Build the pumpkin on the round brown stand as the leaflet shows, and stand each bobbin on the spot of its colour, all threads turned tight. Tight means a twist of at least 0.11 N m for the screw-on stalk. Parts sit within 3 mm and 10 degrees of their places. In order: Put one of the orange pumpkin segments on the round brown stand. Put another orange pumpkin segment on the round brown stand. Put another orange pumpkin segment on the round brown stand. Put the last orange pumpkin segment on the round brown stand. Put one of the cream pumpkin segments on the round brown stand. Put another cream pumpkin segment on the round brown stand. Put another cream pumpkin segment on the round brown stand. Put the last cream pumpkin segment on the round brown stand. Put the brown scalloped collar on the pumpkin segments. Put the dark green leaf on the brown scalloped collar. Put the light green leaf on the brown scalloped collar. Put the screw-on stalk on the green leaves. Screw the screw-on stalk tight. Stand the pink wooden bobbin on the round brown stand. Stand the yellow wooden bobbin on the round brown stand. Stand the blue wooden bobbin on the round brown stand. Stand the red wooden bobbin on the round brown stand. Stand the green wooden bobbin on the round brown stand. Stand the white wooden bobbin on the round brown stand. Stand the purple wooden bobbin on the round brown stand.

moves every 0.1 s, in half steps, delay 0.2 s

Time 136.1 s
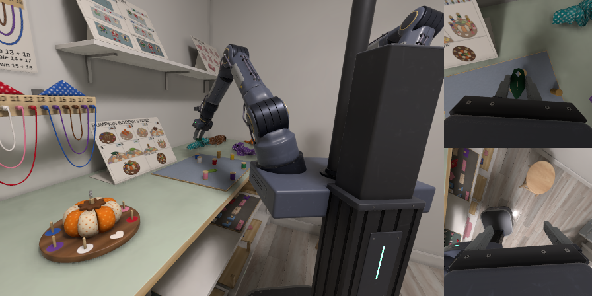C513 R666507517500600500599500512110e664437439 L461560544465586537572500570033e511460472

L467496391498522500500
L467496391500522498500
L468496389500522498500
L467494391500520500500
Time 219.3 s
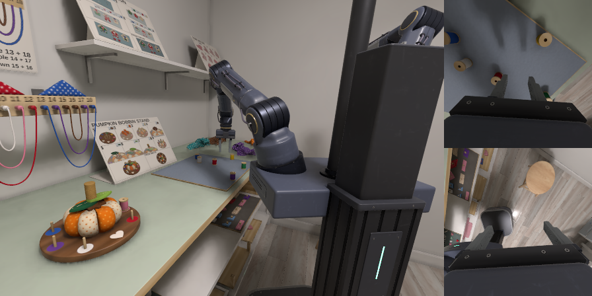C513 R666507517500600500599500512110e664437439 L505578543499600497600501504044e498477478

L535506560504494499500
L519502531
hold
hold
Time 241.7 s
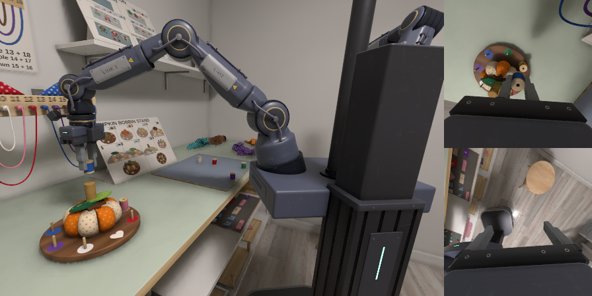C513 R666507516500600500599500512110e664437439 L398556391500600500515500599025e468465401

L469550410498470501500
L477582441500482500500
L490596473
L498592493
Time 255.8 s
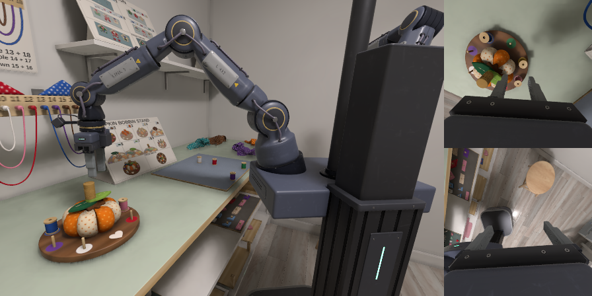C513 R666507516500600500599500512110e664437439 L406561397499600500491500600044e472460405

L562512598
L562512600
L562512598
L562514598e515488522
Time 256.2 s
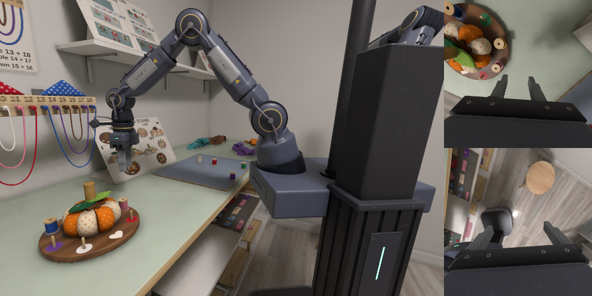C513 R666507516500600500599500512110e664437439 L419564418499600500491500600044e478454412

L562512598
L562512598
L562512598
L562514600
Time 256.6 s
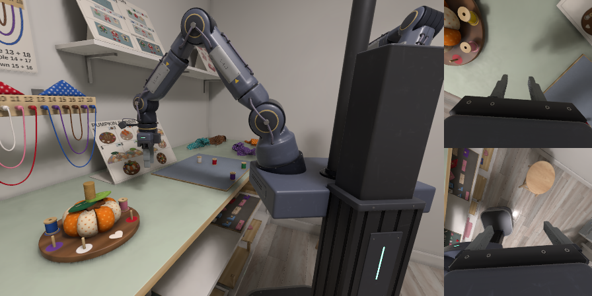C513 R666507516500600500599500512110e664437439 L431567438499600500491500600044e481451418

L562512600
L562512598
L563512596
L561512595
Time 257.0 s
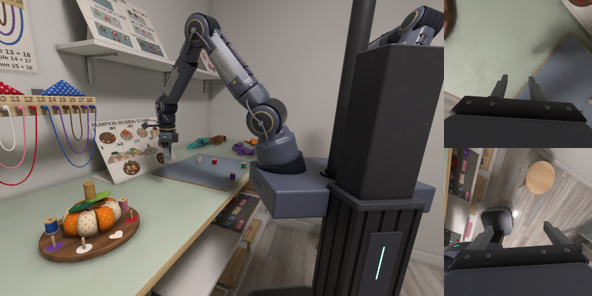C513 R666507517500600500599500512110e664437439 L444569459500600499491501600044e482451426

L561512597
L562512598
L562512598
L561512597e508524560
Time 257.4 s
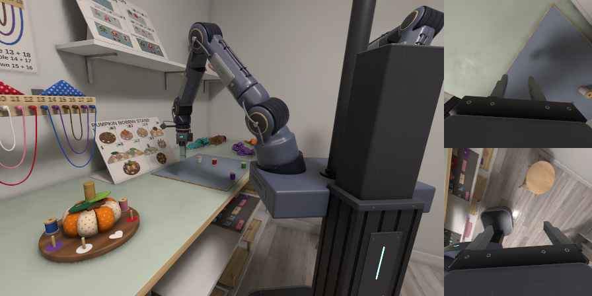C513 R666507516500600500599500512110e664437439 L456572479500600499491501600044e484453437

L561512597
L562512598
L561512595
L561512595
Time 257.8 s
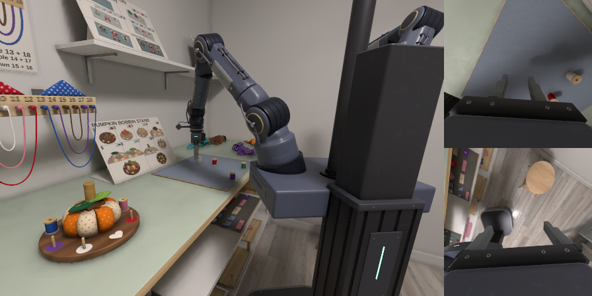C513 R666507516500600500599500512110e664437439 L469575499500600499491501600044e486458450

L559512595
L560512593
L549510576
L538506557
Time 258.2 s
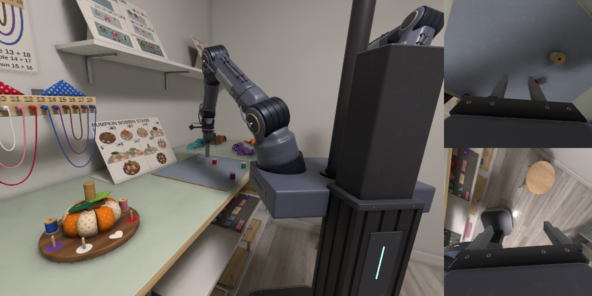C513 R666507517500600500599500512110e664437439 L481578519500600499491501600044e491465464

L518502529
hold
hold
hold
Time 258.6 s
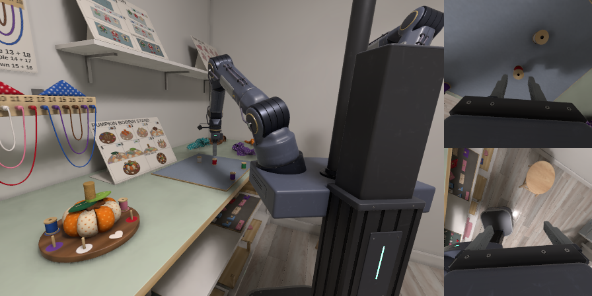C513 R666507517500600500599500512110e664437439 L489580532500600499491501600044e496470472

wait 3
L499500498
hold
hold
L500498498
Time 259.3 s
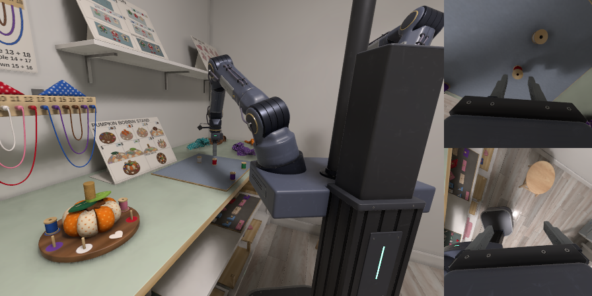C513 R666507517500600500599500512110e664437439 L489580532500600500491500600044e496470472

hold
L500508498
L501526496
L501540496
L500548498
L500546500502498499500
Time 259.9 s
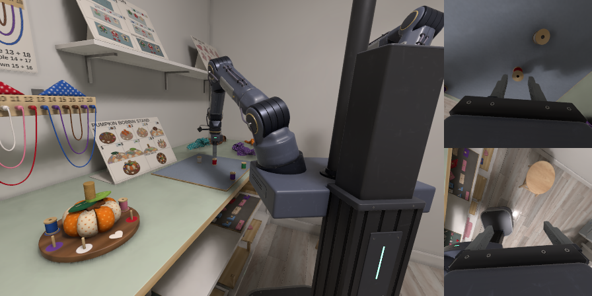C513 R666507516500600500599500512110e664437439 L489583531500600500491500600044e496471473

L500538498
L499524496
L499510498
L500502498
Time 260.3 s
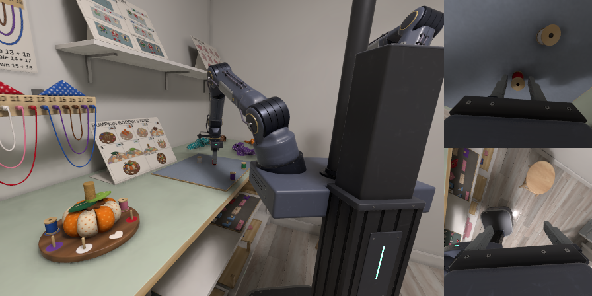C513 R666507517500600500599500512110e664437439 L489592532500600500490500600044e495477476

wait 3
L500498498500500500460
L500498498500500500460
L500498498500500500460
hold
hold
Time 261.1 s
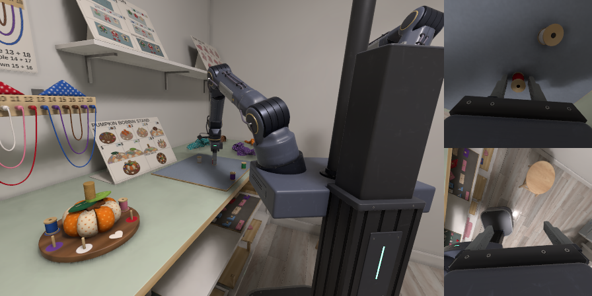C513 R666507517500600500599500512110e664437439 L489593531500600500490500600044e495478477

L500498498500500500469
hold
hold
L497496495
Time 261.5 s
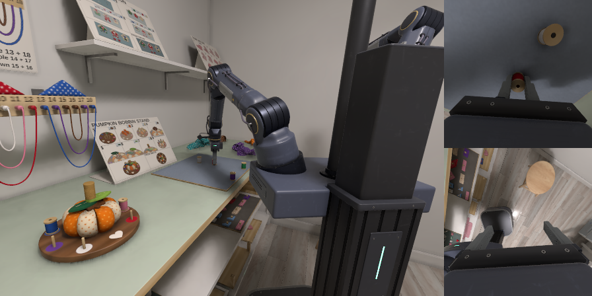C513 R666507517500600500599500512110e664437439 L489593531500600500490500600025e495478477

L491480477e488482481
L483462453e482460463
L472458423e478446445
L464468403e476446438
L459480389e473452434
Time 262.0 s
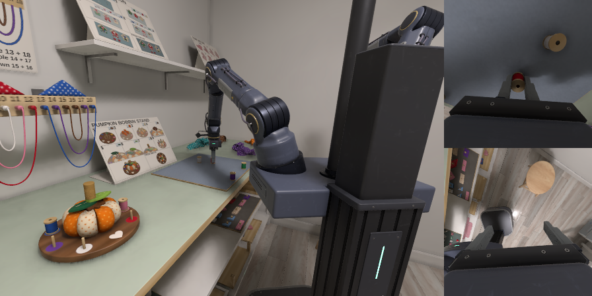C513 R666507517500600500599500512110e664437439 L487588525500600501490499600025e493474473

L457486389e475458434
L459492389e476466437
L458492387e477468435
L459494389e479472435
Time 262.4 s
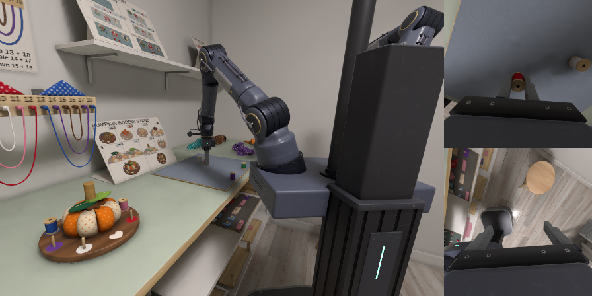C513 R666507516500600500599500512110e664437439 L478584503500600501490499600025e488463459

L460494387e481476434
L458494385e484478432
L460494387e486480433
L458494387e488482433
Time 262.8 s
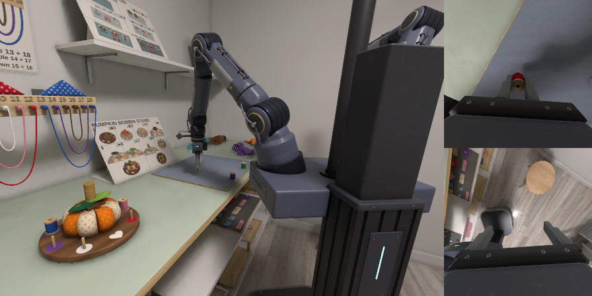C513 R666507516500600500599500512110e664437439 L470583481500600501490499600025e484457446

L458494387e490484434
L458494385e492486432
L461494390e495490437
L460494385e497492435
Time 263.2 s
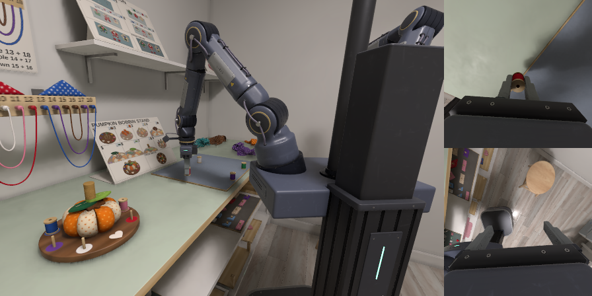C513 R666507516500600500599500512110e664437439 L461582458501600501490499600025e481453431

L459494389e498494440
L458494387e498498440
L458494387500502502500e498498442
L458494385
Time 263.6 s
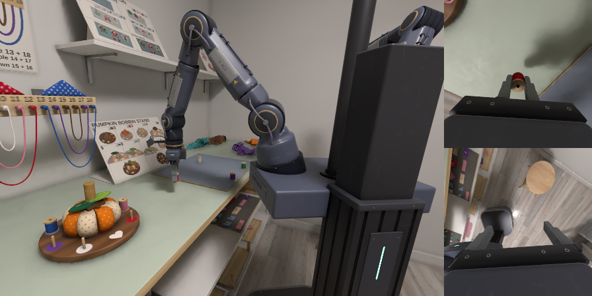C513 R666507517500600500599500512110e664437439 L453581435501600500490500600025e480452418

L460494387
L459494389
L458494387
L461494390
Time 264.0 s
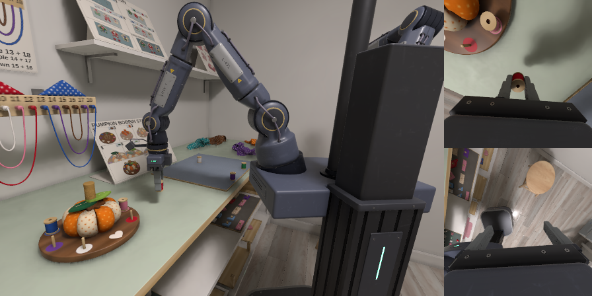C513 R666507516500600500599500512110e664437439 L444580412500600500491500600025e480452407

L463494392
L468496412
L475496432
L487498462
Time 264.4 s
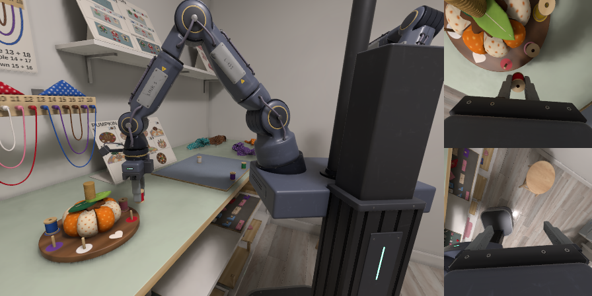C513 R666507516500600500599500512110e664437439 L436579390500600501491499600025e479455397

hold
hold
hold
hold
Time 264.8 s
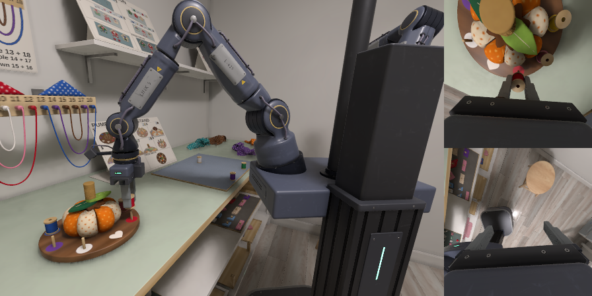C513 R666507516500600500599500512110e664437439 L433579384500600500491500600025e478457393

hold
L502498500
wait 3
L500512500
L501524502
L502528500
L502526500
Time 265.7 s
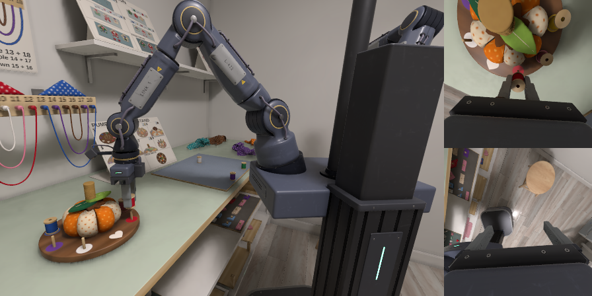C513 R666507516500600500599500512110e664437439 L433580384500600500491500600025e477457393

L500526500500500500500
L500524500
L502524499
L502522499
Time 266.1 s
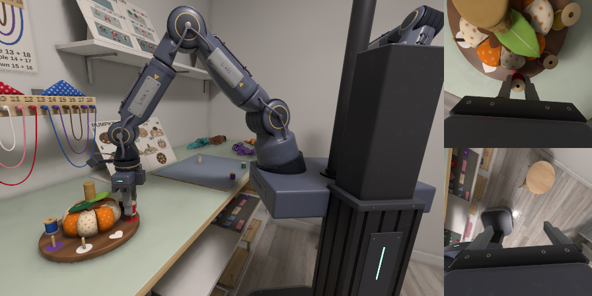C513 R666507516500600500599500512110e664437439 L433586384500600500491500600025e474461392

L502514500
hold
hold
L500500500500500500514
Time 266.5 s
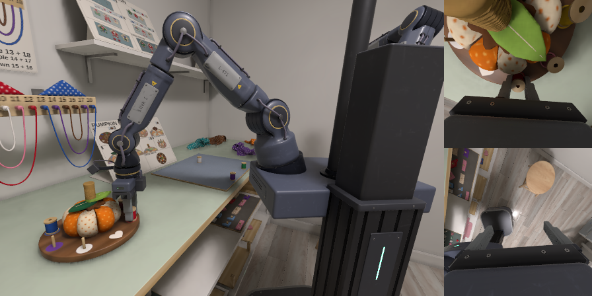C513 R666507516500600500599500512110e664437439 L434590384500600500491500600025e472464392

hold
hold
hold
L502500499
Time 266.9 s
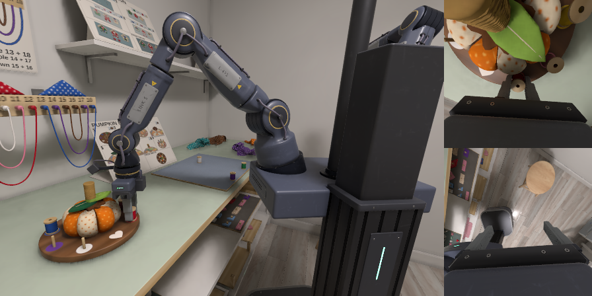C513 R666507516500600500599500512110e664437439 L433590384500600500491500600034e472464392

hold
hold
hold
L500466500500500500505
L500432500e538456505
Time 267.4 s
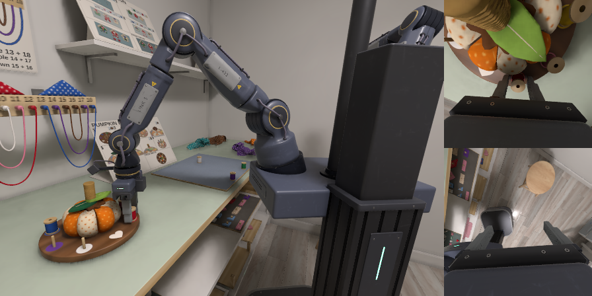C513 R666507516500600500599500512110e664437439 L434590384500600500491500600039e472464392

L501400502
L508394510
L514396536500504500500
L524414562500508500500
